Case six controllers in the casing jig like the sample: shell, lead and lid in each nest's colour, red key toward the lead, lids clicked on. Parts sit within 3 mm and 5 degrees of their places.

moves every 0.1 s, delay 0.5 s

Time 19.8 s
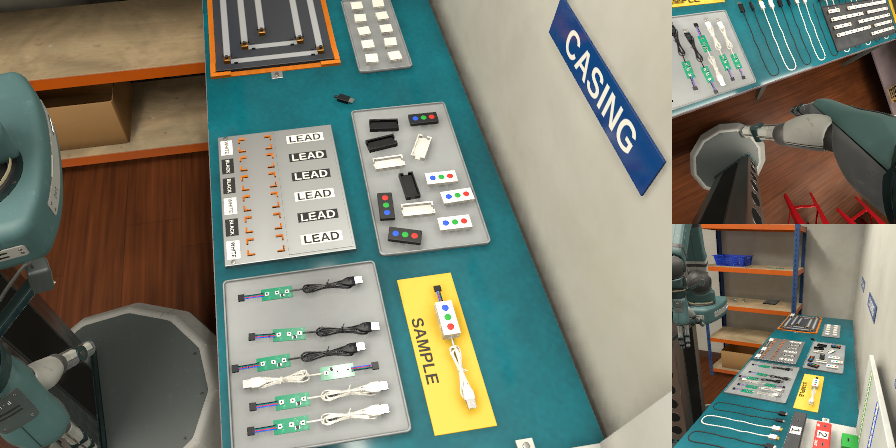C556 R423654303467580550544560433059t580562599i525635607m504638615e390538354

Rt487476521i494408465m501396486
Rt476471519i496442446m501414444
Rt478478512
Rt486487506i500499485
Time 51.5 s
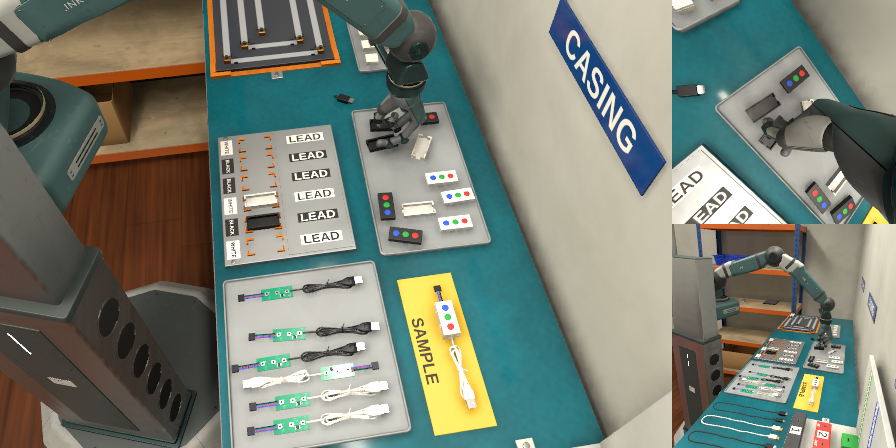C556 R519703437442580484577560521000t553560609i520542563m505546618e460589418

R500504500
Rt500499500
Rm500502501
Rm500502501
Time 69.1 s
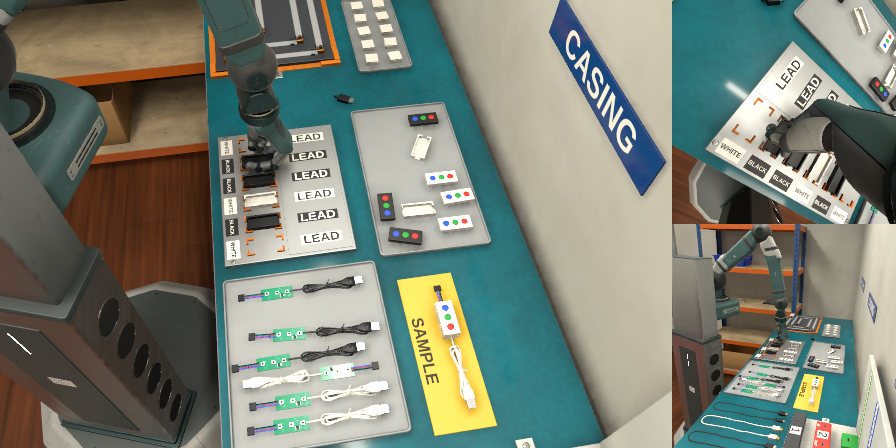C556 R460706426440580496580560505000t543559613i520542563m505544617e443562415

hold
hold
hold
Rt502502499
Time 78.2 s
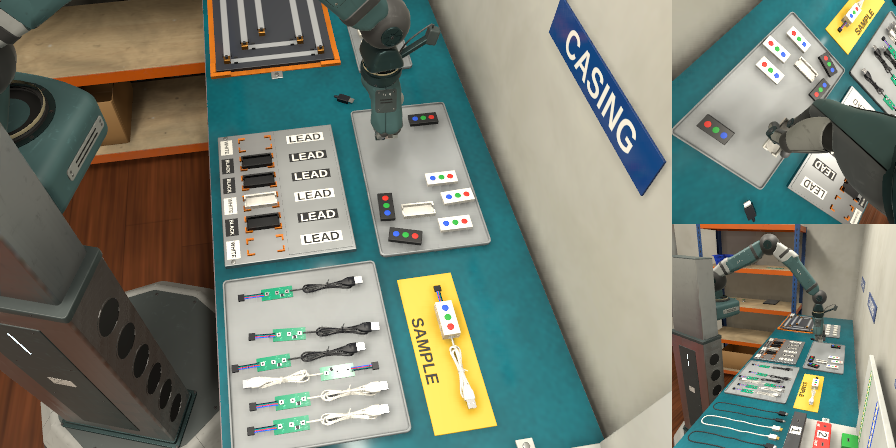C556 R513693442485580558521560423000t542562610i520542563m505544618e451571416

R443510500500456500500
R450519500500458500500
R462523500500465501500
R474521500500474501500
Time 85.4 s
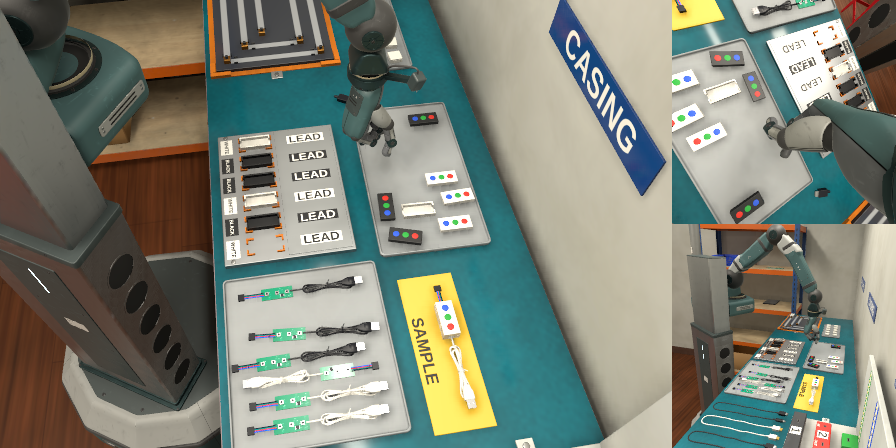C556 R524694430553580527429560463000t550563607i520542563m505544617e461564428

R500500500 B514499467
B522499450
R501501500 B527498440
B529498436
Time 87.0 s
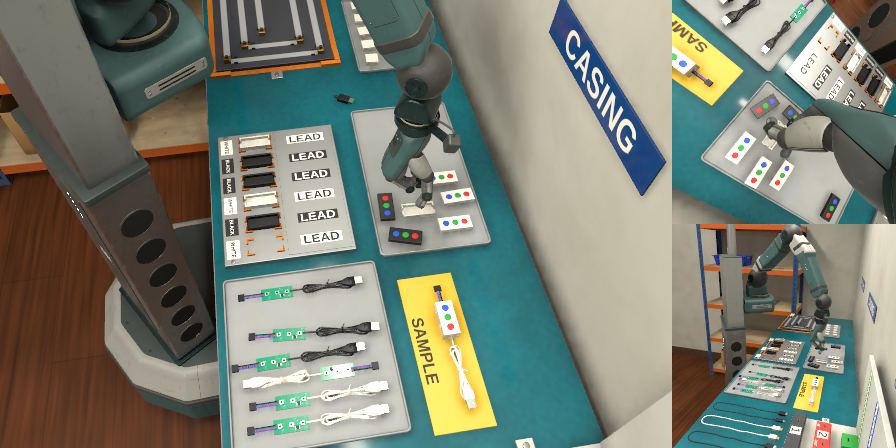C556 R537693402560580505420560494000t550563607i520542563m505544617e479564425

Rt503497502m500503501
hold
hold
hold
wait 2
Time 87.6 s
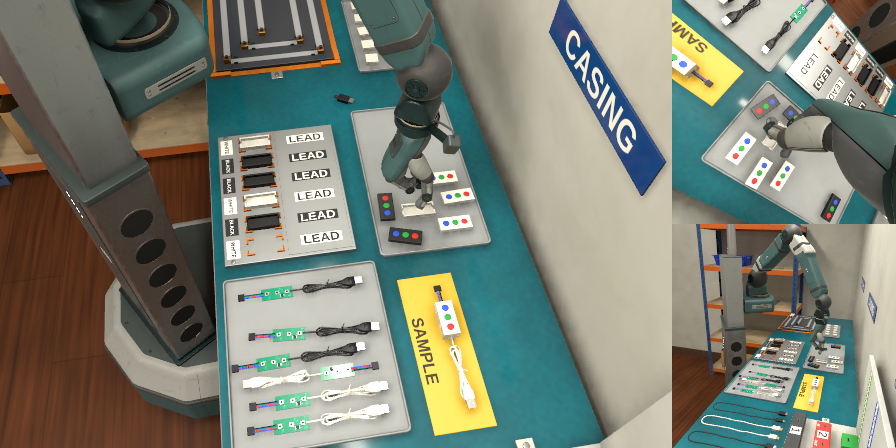C556 R538694402560580505420560494000t550563607i520542563m505544618e479564425

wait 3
R501509502t501497501
R502519505500499500500
R503525506
R503525506500499499500
R502521503500499499500
R501516501t500499500
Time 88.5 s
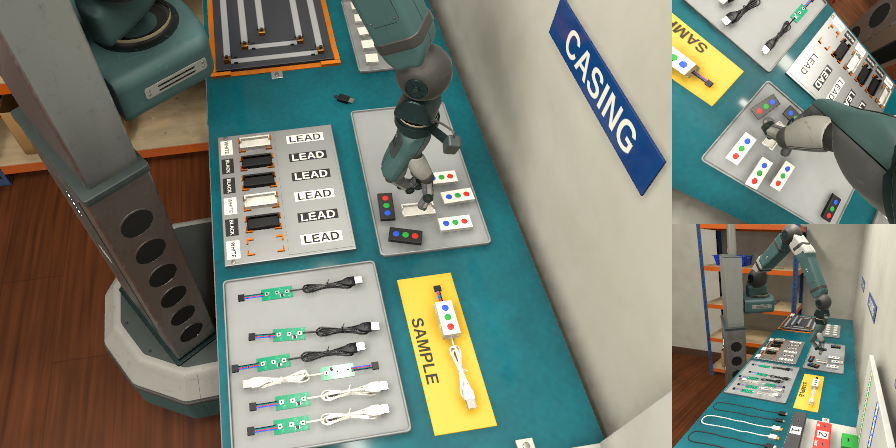C556 R538694402560580505420560494000t553560609i520542563m505547618e480565425

R500511500
R500507500
R500504500
Rm500501501
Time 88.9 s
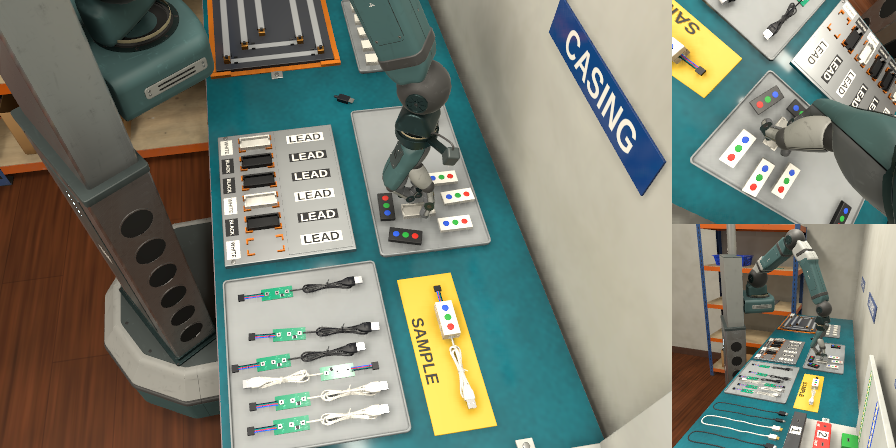C556 R539704405560580506420560493000t554558610i520542563m505547618e485572424

hold
hold
Rt494505500
hold
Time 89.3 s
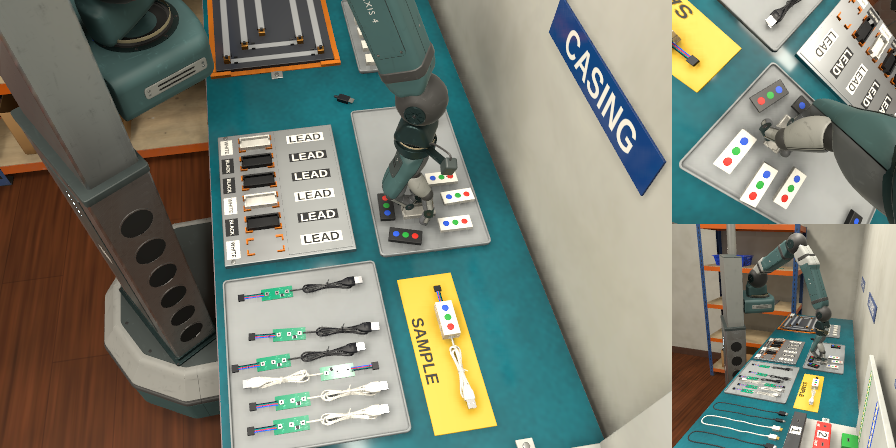C556 R539708405560580506420560492000t554557609i520542563m505544617e487574423

Rt494504500m500502501
Rt495502501
Rt495501501
Rt495501501
hold
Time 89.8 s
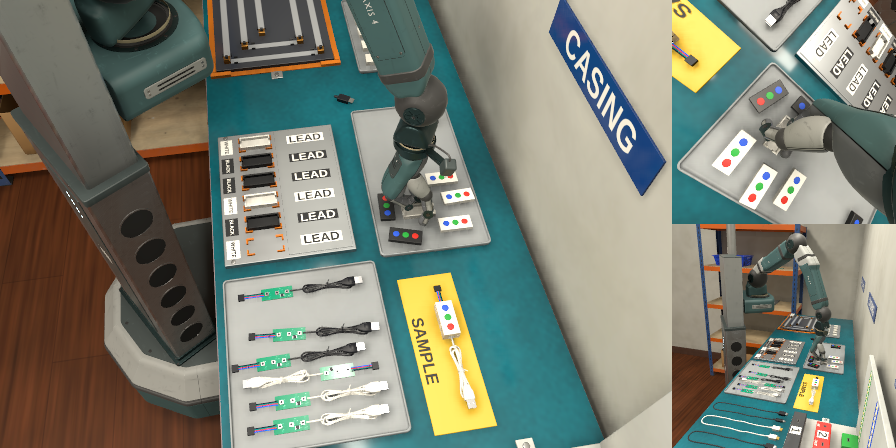C556 R539709405560580506420560492000t551559610i520542563m505543616e487574423

Rt496500501
hold
hold
hold
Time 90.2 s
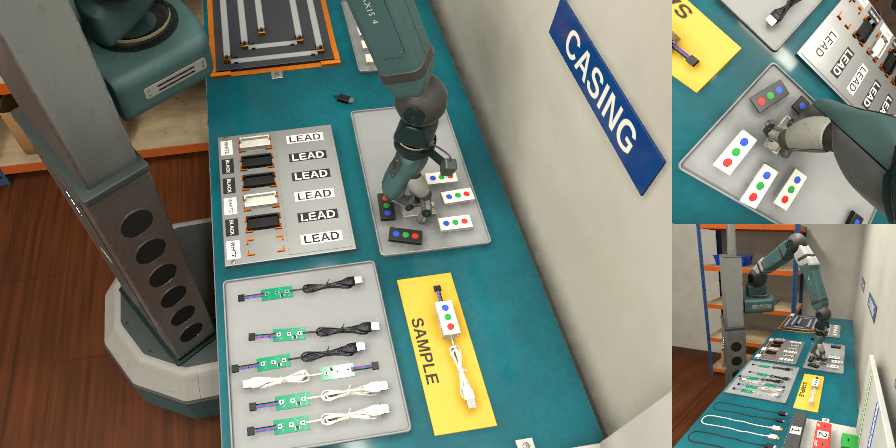C556 R539708404560580506421560492000t547561610i520542563m505544616e486574423

R500501501
R500500501
hold
R500499500
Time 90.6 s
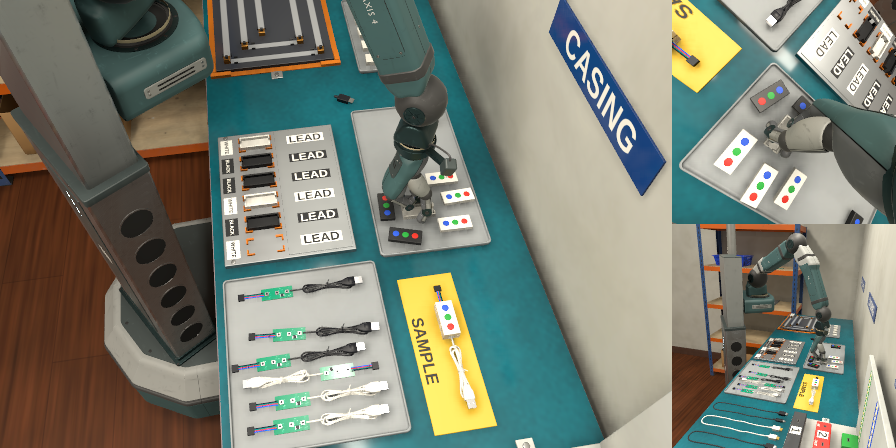C556 R539708404560580506421560492000t546561610i520542563m505544616e486574423

R500498500
R500496500
R500493500t498500500
R500490500m500499500
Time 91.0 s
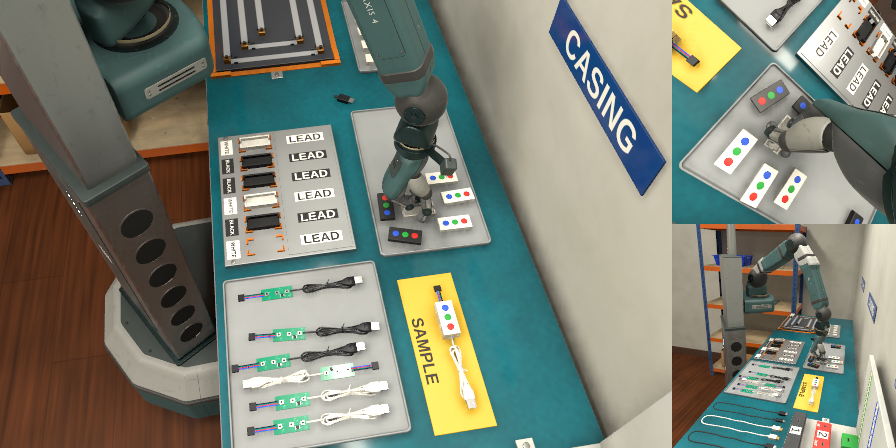C556 R539708405560580506421560492000t545560611i520542563m505544616e486574424

R500489500
R500492500t498501500m500499499
hold
hold
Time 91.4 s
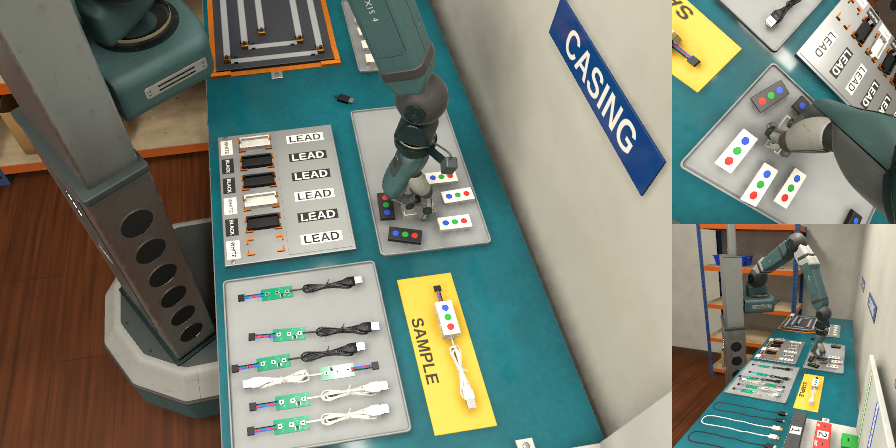C556 R539707405560580506421560492000t544560611i520542563m505545617e486573424

hold
R488489497
R475479493t498500500
R458475488
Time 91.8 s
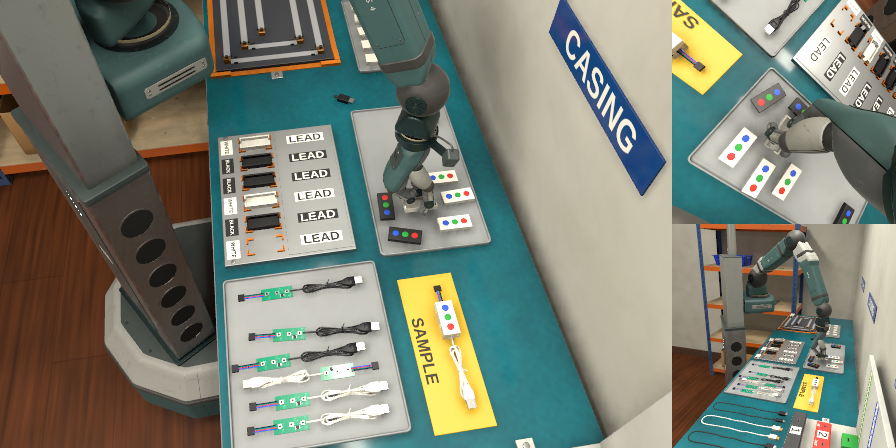C556 R539703405560580506421560492000t544560611i520542563m505544617e484570424

R446479485t497500501
R439487482
R435496482
R434500482
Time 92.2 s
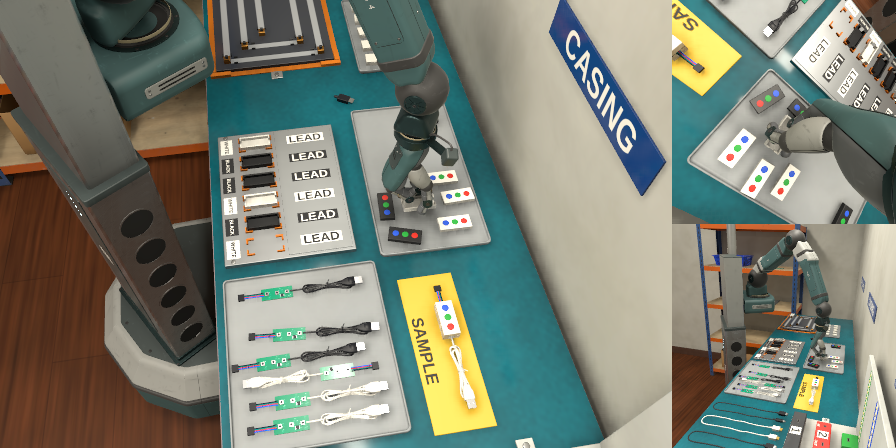C556 R536700404560580506421560492000t544560611i520542563m505544616e480566424

R435503482500499500500
R439510482
R444519484
R456524488
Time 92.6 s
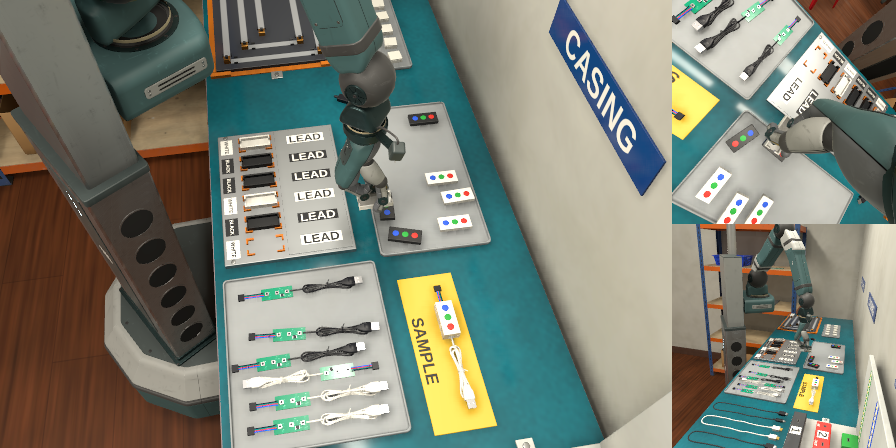C556 R508693396560580506421560492000t543560612i520542563m505544616e465555420

R470523491
R484515496
R494505499
hold
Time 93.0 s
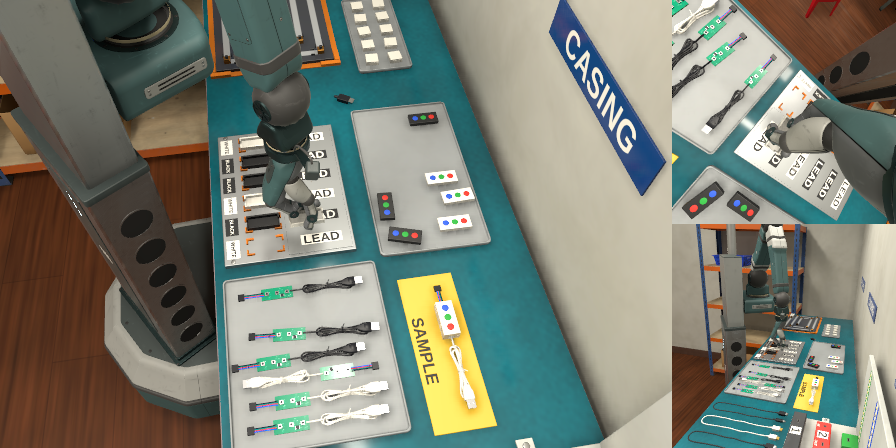C556 R485696389560580506421561491000t543560612i520542563m505544616e455553410

hold
hold
hold
hold
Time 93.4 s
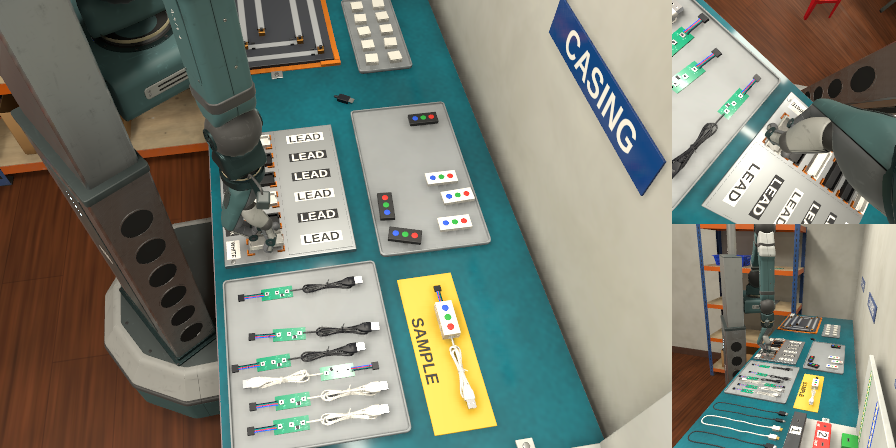C556 R474703385560580506421560491000t543560612i520542563m505544616e454558403

R500506501500502500500
R499510502500504500500
R499509501
R500505500t497500501
R500502500
hold
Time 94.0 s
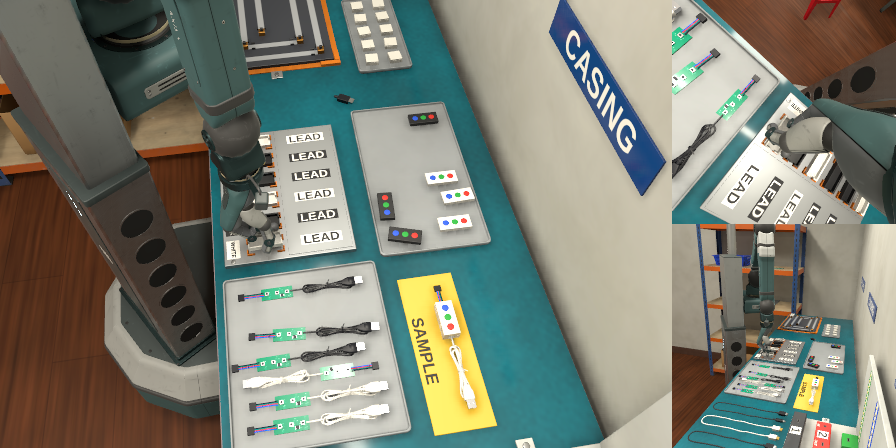C556 R473703385560580506421560492000t543560612i520542563m505544616e455558402

R500501501
hold
hold
hold
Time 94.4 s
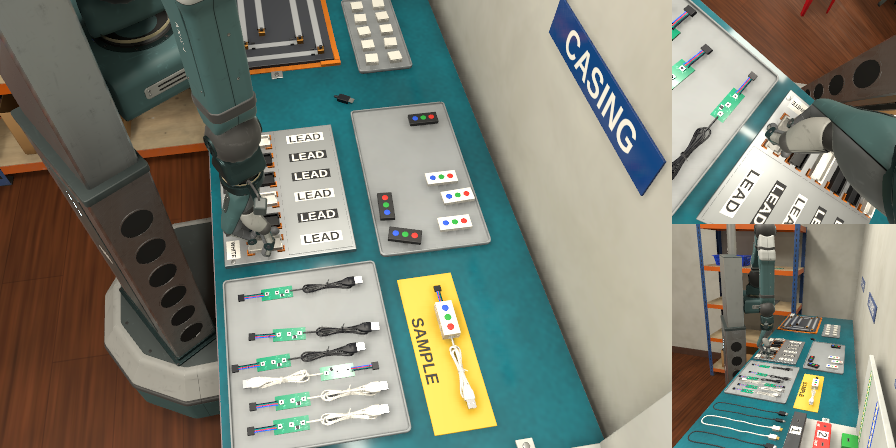C556 R473707386560580504421560494000t543559612i520542563m505544616e456560400

hold
Rt502500499
hold
hold
Rt501500500
hold
Rt501500500
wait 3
R500499501t511501496
R500498501t512501495
R500494501t508501497
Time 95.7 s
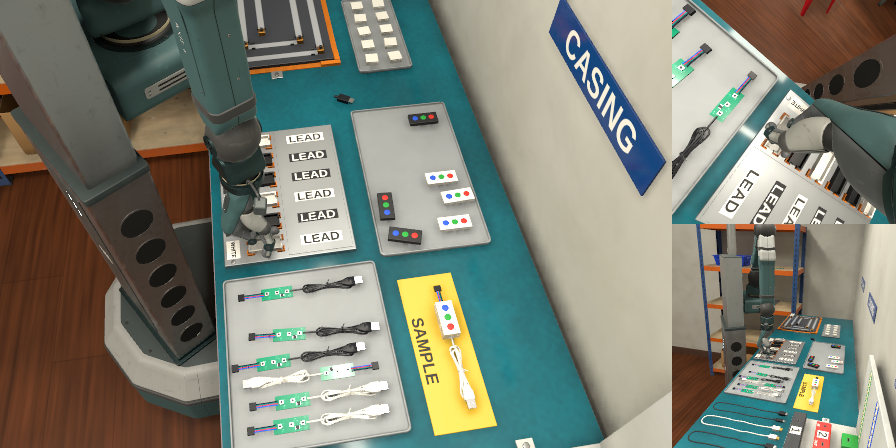C556 R473707386560580504420560494000t546559611i520542563m505544616e456560400

R500489501t498500501
R500485500t494499502
R500483500
R500477500t497500501
R500472500
R500472500
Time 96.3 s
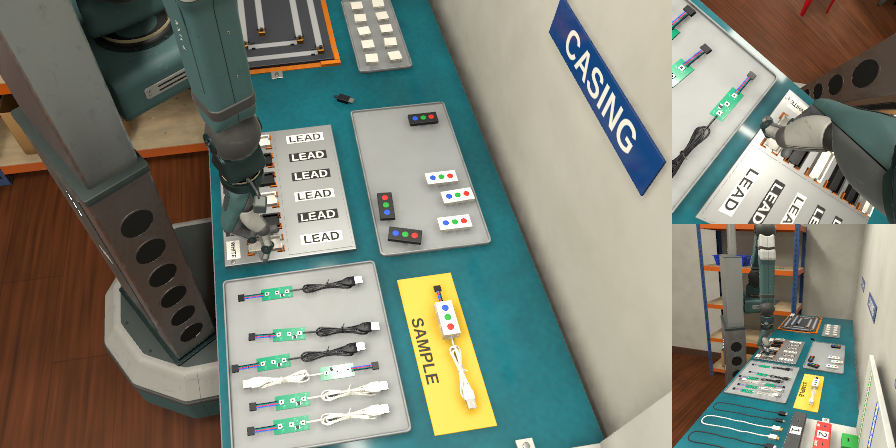C556 R473705386560580504421560494000t556560607i520542563m505544616e455558402

R500476500
R500486500
hold
hold
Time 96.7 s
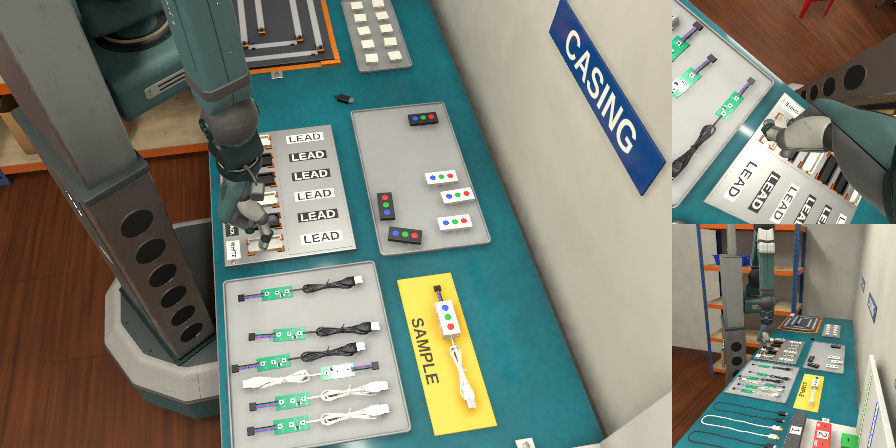C556 R473696386560580504421560494000t550559610i520542563m505544616e449551410

hold
Ri500499501
Rt499493504i500494512m500499498
Rt492472514i500500541m500495487
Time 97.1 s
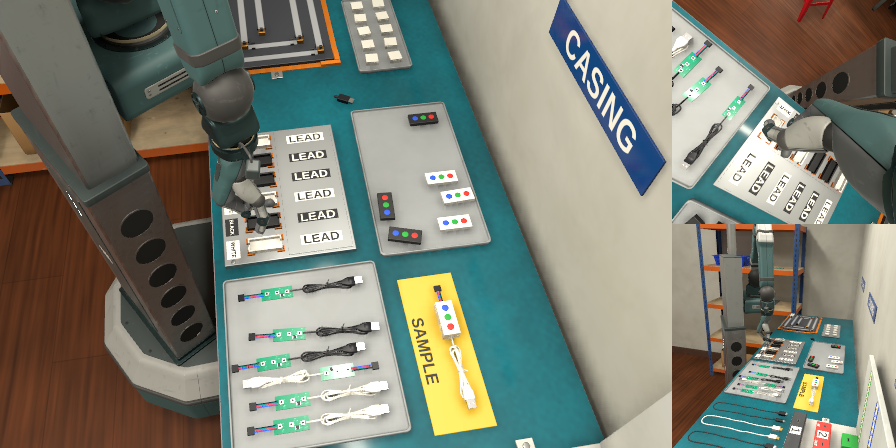C556 R473688387560580504421560494000t550559610i520542563m505544616e445546415

Rt482449516i499530559m501495471
Rt472440509i500563548m501500466
Rt476452500i498562521m501504473
Ri495537500
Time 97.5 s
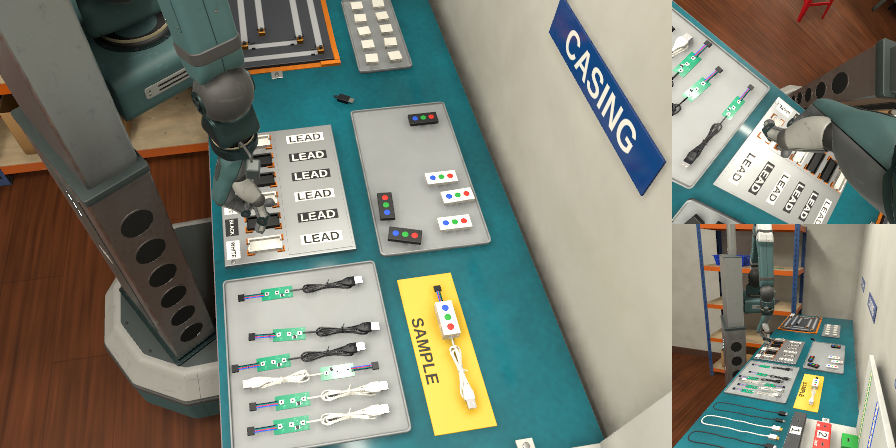C556 R473688386560580504421560494000t550558611i520540566m505544616e445546415

Rt490489497i495515496m500502495
Ri497506498
hold
hold
